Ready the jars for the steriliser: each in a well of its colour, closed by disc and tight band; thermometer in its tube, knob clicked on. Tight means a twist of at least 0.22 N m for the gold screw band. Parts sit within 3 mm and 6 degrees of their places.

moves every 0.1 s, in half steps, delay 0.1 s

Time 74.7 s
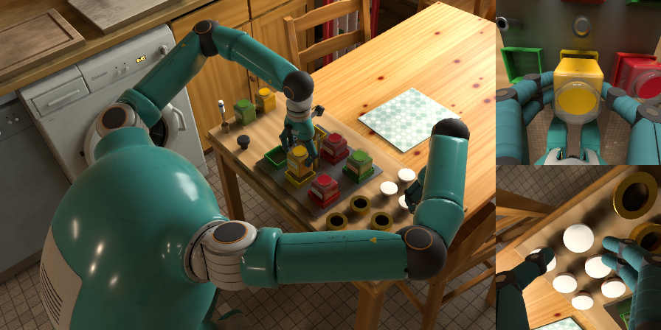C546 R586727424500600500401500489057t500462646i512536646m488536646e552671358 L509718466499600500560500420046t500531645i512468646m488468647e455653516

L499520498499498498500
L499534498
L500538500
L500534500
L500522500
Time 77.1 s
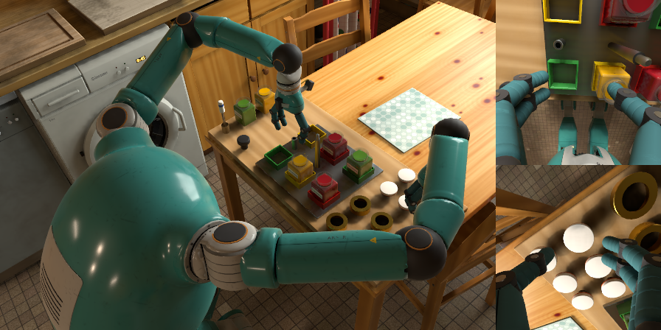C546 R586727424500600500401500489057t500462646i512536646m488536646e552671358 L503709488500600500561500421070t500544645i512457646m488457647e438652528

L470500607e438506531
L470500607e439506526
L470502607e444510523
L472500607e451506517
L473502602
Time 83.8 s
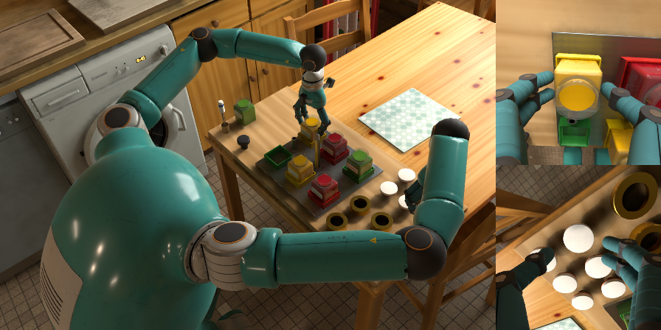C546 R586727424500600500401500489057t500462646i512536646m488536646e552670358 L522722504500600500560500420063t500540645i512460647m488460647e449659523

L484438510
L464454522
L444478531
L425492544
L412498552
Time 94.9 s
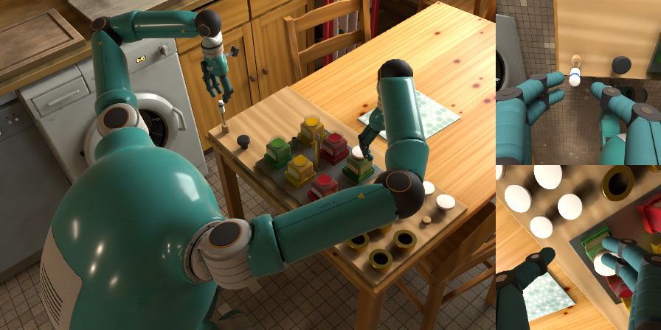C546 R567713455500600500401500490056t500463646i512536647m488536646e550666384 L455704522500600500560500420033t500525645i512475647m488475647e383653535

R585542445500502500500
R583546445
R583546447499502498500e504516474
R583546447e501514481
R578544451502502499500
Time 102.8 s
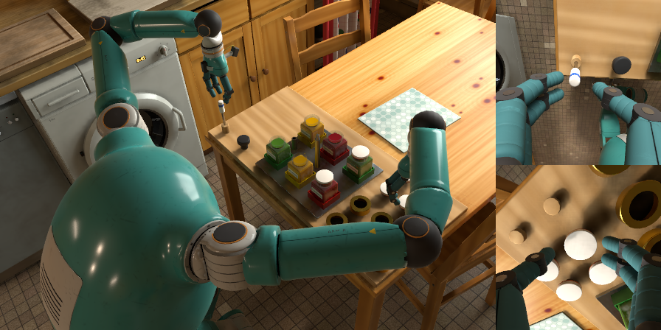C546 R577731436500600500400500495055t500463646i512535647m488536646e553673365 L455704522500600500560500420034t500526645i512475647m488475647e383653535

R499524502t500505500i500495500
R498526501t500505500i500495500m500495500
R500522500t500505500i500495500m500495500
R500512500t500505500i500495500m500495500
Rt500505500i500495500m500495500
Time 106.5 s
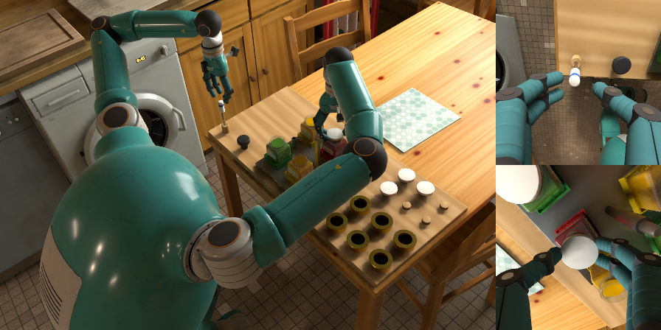C546 R536718486500600500400500495037t500473645i512527647m488527646e539668412 L455704522500600500560500420034t500526645i512475647m488475647e382653535

hold
Rt500505499i500495499m500496499
R500502500t500499500i500499500m500499500
Rt500498500i500502500m500502500
R502500499t500498500i500503500m500503500
R502496499t500497500i500504500m500504500
R501490498t500492500i500508500m500508500
R505474495500498500500t500493500i500506500m500506500e501482496
R514460490e502472491
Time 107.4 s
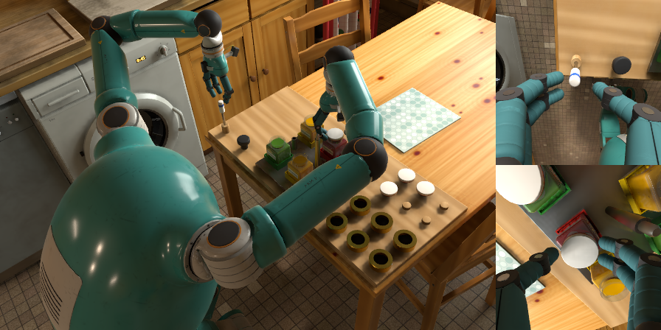C546 R537716485500600500400500495053t500464645i512535647m488534646e539667411 L455704522500600500560500420034t500526645i512475647m488475647e383653535

R535466476
R557480458
R575494445
R583500439
R587502438500498500500
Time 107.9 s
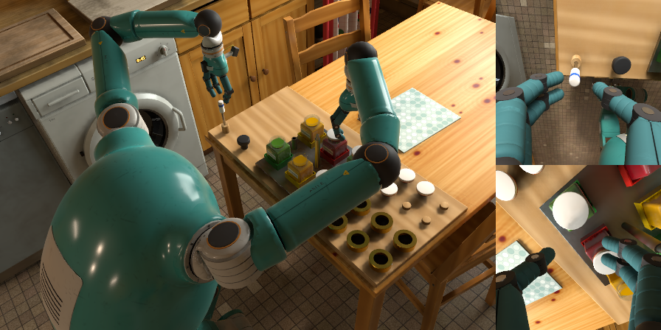C546 R552711474500600500400500494056t500463645i512536647m488536646e544665401 L455704522500600500560500420034t500526645i512475647m488475647e383653535

R587506438e523500444
R586516440e518502450
R582528441
R578542444500498500500
R575558447
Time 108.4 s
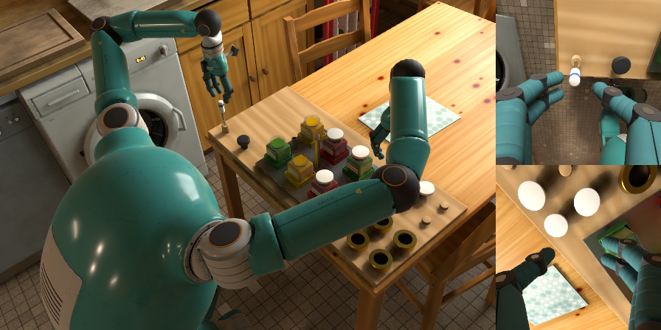C546 R575717458500600500400500493056t500463645i512536647m488536646e549668388 L455704522500600500560500420034t500526645i512475647m488475647e382653535

R570560451
R566556452
R552544462
R537532474
R519516487
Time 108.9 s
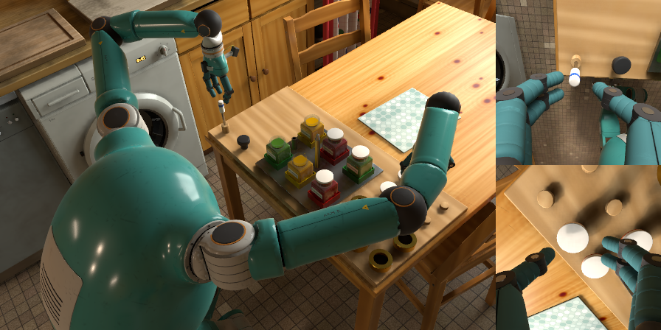C546 R590730446500600500400500492056t500463645i512536647m488536646e551675383 L455704522500600500560500420034t500526645i512475647m488475647e382653535

R507506496
hold
hold
R498512501t500504500i500496500m500496500
R498526501t500505500i500495500e499504496
R500528500i500495500m500496500
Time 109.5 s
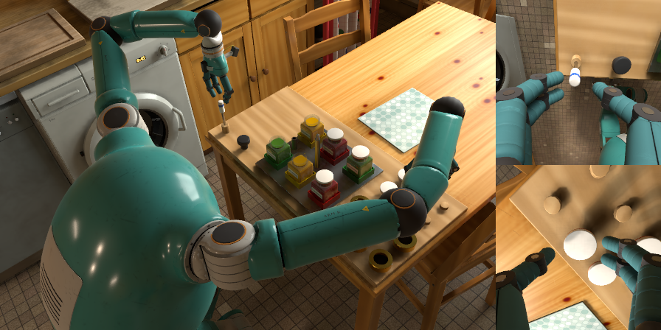C546 R591732446500600500400500493053t500464645i512534647m488534646e551676383 L455704522500600500560500420034t500526645i512475647m488475647e382653535

R501520502t500505500i500495500m500496500
R500514500t500505500i500495500m500496500
Rt500505500i500495500m500496500
Rt500505500i500495500m500496500
Rt500499500i500500499m500496500
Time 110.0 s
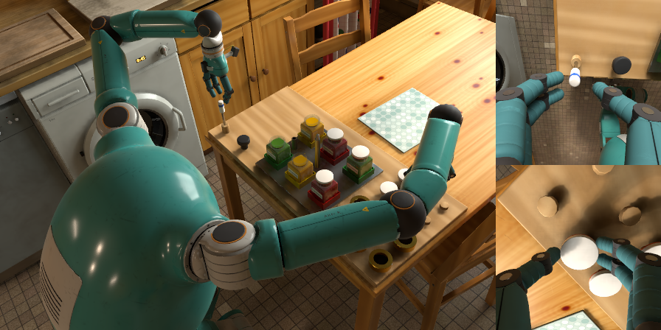C546 R591736446500600500400500493040t500471646i512528647m488529646e551677383 L455704522500600500560500420034t500526645i512475647m488475647e383653535

Rt500503499i500498499m500499500
Rt500507498i500495499m500496499
R500494500t500512497i500492499m500494499
R498488501i500491498m500493498
R496474501t500511497i500490498m500492498
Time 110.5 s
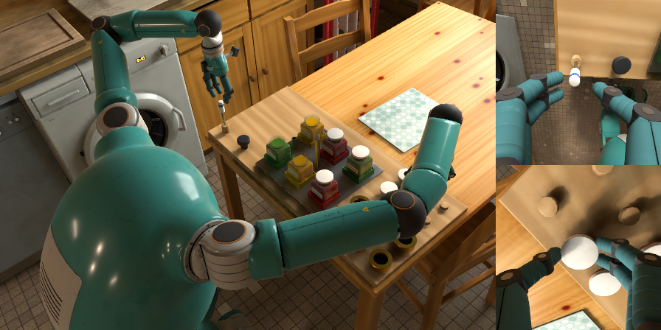C546 R591735446500600500400500493038t500472645i512528647m488528646e551677383 L455704522500600500560500420034t500526645i512475647m488475647e383653535

R490462503
R467454509
R441454513
R424452518
R414450520
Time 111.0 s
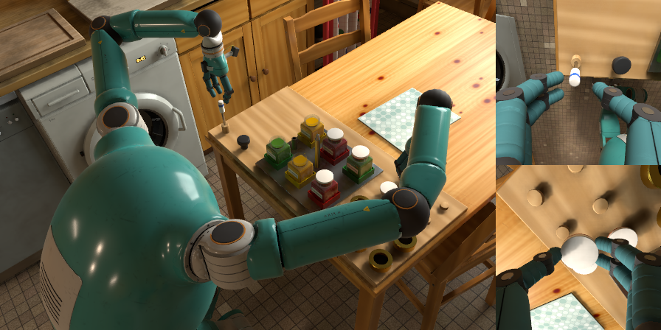C546 R580724449501600500400501493038t500473645i512527647m488528646e551671380 L455704522500600500560500420034t500526645i512475647m488475647e382653535

R412450521e498470499
R414452520
R422458518
R428468517
R422480518
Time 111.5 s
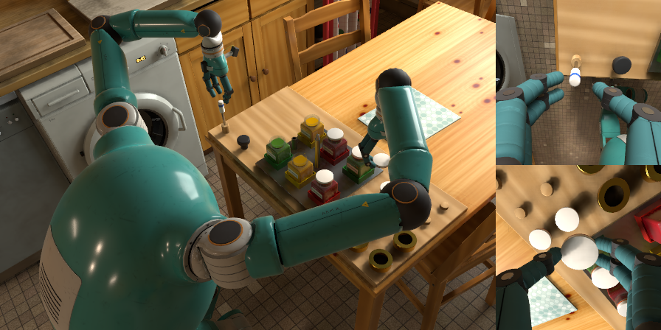C546 R558712454501600500400501493038t500473645i512527647m488528646e551665381 L455704522500600500560500420034t500526645i512475647m488475647e382652535

R414494520
R407500522
R403500523e492494533
R399504524e490494540
R401508524e488496542
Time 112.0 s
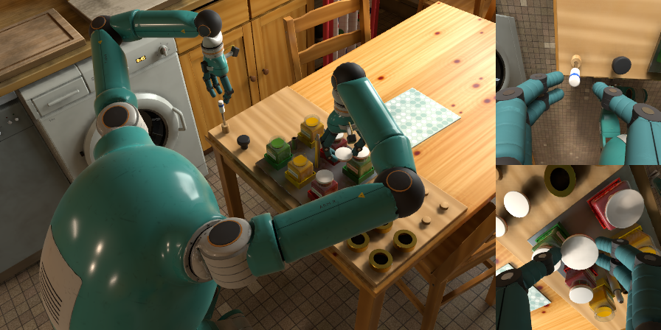C546 R533711461501600500400501493038t500473645i512527647m488528646e549664388 L455704522500600500560500420034t500526645i512475647m488475647e383653535

R403508523e484496550
R409508522
R428506517
R450504513
R475502507
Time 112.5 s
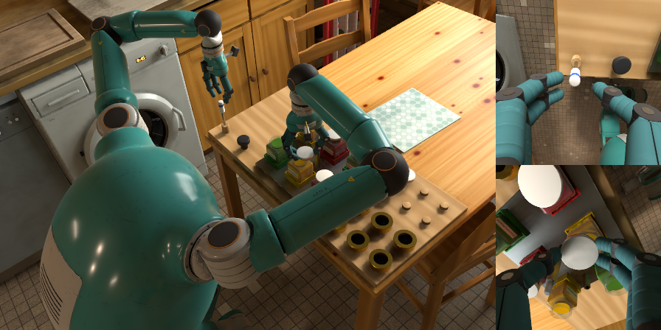C546 R511713466500600500400500493038t500473645i512527647m488528646e545664400 L455704522500600500560500420034t500526645i512475647m488475647e383653535

R492502502
hold
R500500500
R500502500
R500510500
R499518502
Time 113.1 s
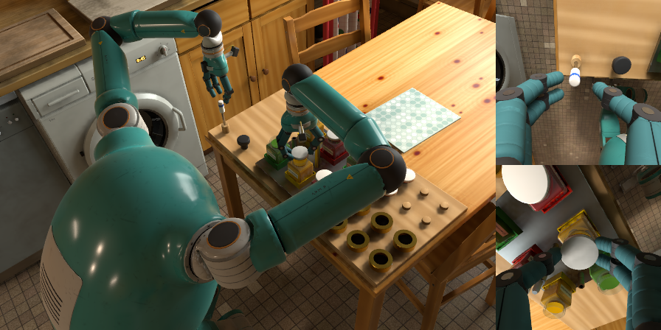C546 R510714466500600500400500493038t500473645i512527647m488528646e545664400 L455704522500600500560500420034t500526645i512475647m488475647e383653535

R499524502
R499522502
R500514500
hold
hold
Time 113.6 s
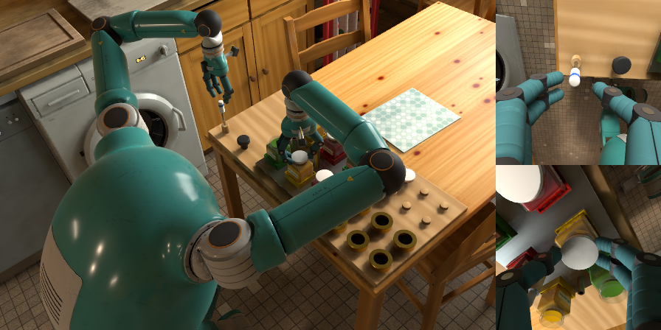C546 R510718467500600500400500493038t500473645i512527647m488527646e545667401 L455704522500600500560500420034t500526645i512475647m488475647e383653535

R500502500500498500500t500505499i500495499m500496499
Rt500501500i500499500m500499500
Rt500498500i500502500m500502500
R502500499t500497500i500503500m500503500
R502496499t500497500i500504500m500504500
R502490499t500493500i500508500m500507500
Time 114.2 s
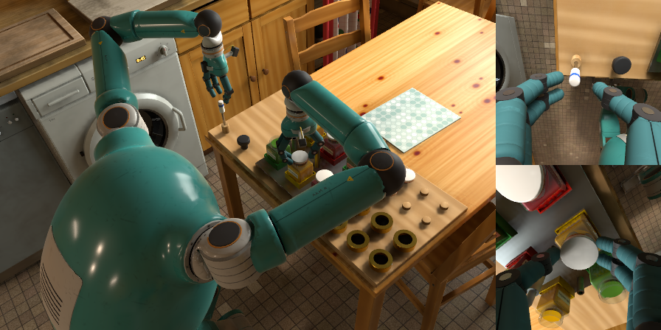C546 R510718466500600500400500492044t500469645i512530647m488530646e545667401 L455704522500600500560500420034t500526645i512475647m488475647e383653535

R508472498
R519458493t500495500
R548466485i500502500
R576482476e516488450
R598496470
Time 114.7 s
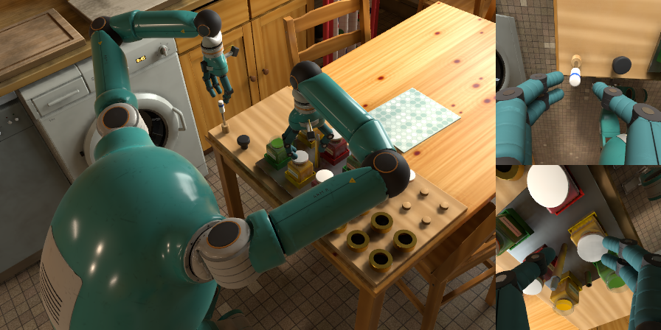C546 R520711463500600500400500492056t500463645i512536647m488536646e547663394 L455704522500600500560500420034t500526645i512475647m488475647e382653535

R605502468
R609508465
R609514465
R605528468
R602544469e509520463
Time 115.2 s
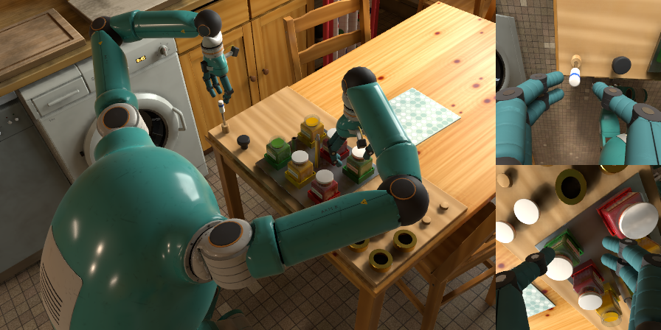C546 R548714454500600500400500492056t500463645i512536647m488536646e551667380 L455704522500600500560500420034t500526645i512475647m488475647e382653535

R590560474e506520469
R577568478
R558562483
R538546488
R519526493
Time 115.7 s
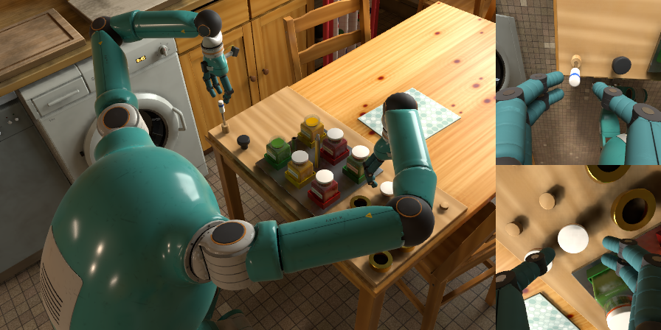C546 R566729449500600500400500492056t500463645i512536647m488536646e552672376 L455704522500600500560500420034t500526645i512475647m488475647e382653535

hold
R500500500
hold
R500502500t500504500i500496500m500496500
R501512502t500505500i500495500m500495500
R501524502i500495500
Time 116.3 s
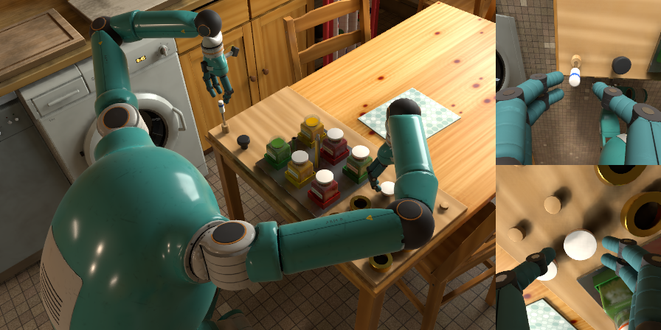C546 R568732448500600500400500492051t500466645i512534647m488534646e552674375 L455704522500600500560500420034t500526645i512475647m488475647e383653535

R498526501t500505500i500495500m500495500
R498522501t500505500i500495500m500496500
Rt500505500i500495500m500496500
R500504500t500505500i500495500m500496500
Rt500499500i500499500m500496500
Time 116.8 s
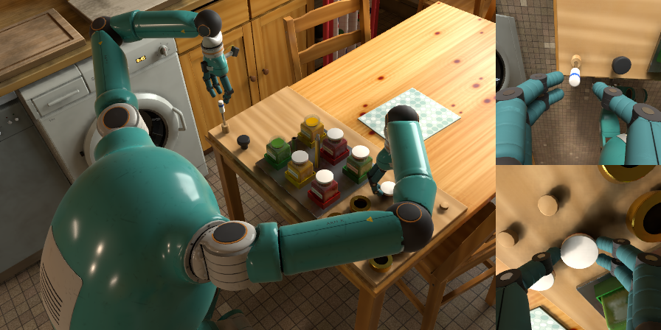C546 R568736448500600500400500492040t500471646i512528647m488528646e552676375 L455704522500600500560500420034t500526645i512475647m488475647e383653535

Rt500502499i500498499m500499500
Rt500507498i500494498m500496499
Rt500512497i500492498m500494499
R500496500t500512497i500492498m500493498
R500488500i500491498m500493498
R497466505m500492498
R492444510
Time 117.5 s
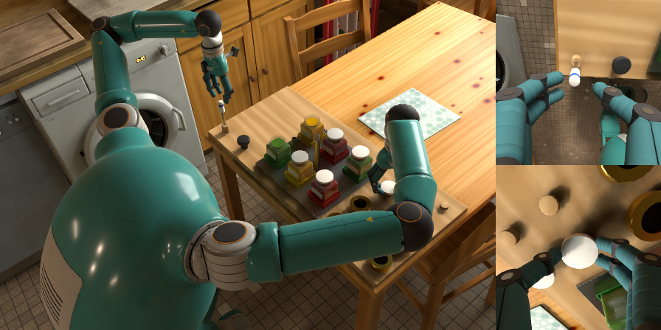C546 R567733448500600500400500492037t500473645i512527646m488527646e552675375 L455704522500600500560500420034t500526645i512475647m488475647e383653535

R481422523
R473410532e492456533
R472418534e489458536 Le498496499
R475436531e490468532
R468464537
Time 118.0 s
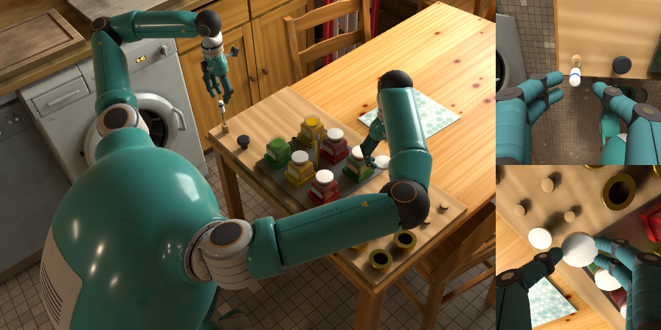C546 R562714455500600500400500492037t500473645i512527646m488526646e551667381 L455704522500600500560500420034t500526645i512475647m488475647e383653535

R459488550
R445498568
R434498581
R428500589
R426500590e457494588
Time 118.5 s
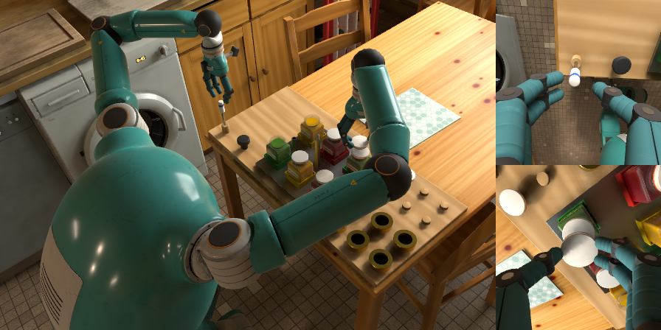C546 R546711475500600500400500492037t500473645i512527646m488526646e544665401 L455704522500600500560500420034t500526645i512475647m488475647e383653535

R426500590e448488586
R428500589
R430504589
R431512582
R445512566
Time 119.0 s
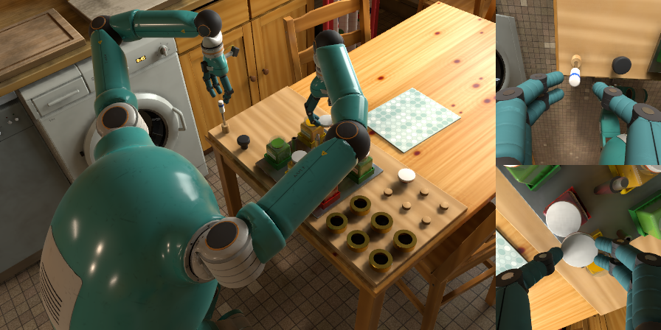C546 R527712498500600500400500492037t500473645i512527646m488526646e527664425 L455704522500600500560500420034t500526645i512475647m488475647e383652535

R461510547
R481506523
R494502508
hold
hold
R499510502
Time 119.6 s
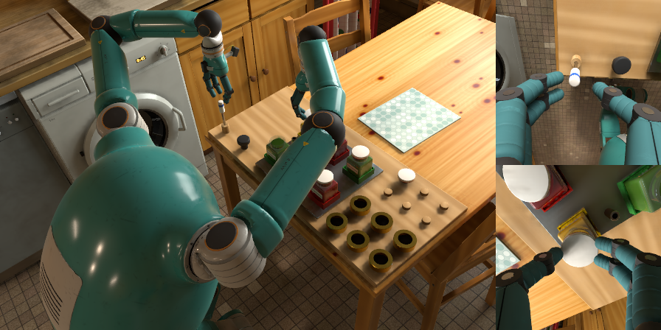C546 R522713505500600500400500492037t500473645i512527646m488526646e520665431 L455704522500600500560500420034t500526645i512475647m488475647e382652535

R499520504
R499522502
R500518500
hold
R500504500
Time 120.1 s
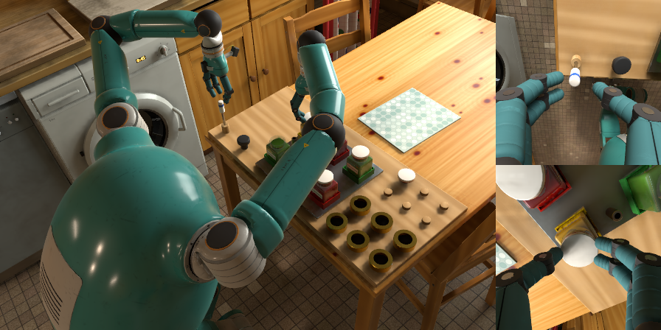C546 R522717505500600500400500492037t500473645i512527646m488526646e521667431 L455704522500600500560500420034t500526645i512475647m488475647e382652535

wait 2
R500502500t500508498i500494499m500495499
Rt500503500i500498500m500498500
Rt500499500i500501500m500501500
R500500500t500498500i500502500m500502500
R500496500t500497500i500503500m500504500
R500490500t500496500i500504500m500504500
R502474499t500492500i500507500m500508500
R505462497
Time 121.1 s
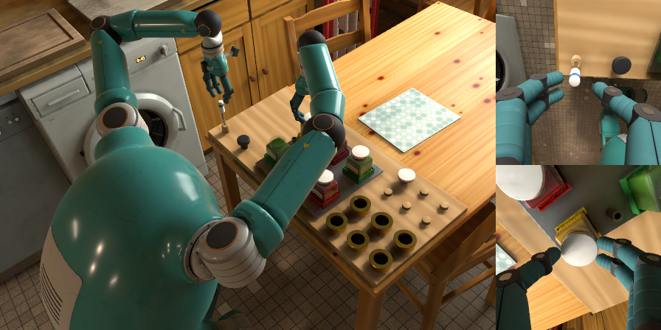C546 R522716505500600500400500492045t500468645i512531646m488530646e520666431 L455704522500600500560500420034t500526645i512475647m488475647e382652535

R521470484500502500500
R541486468498504501500e533486469
R565496450498506501500
R581498437500506500500
R588500432501506502500
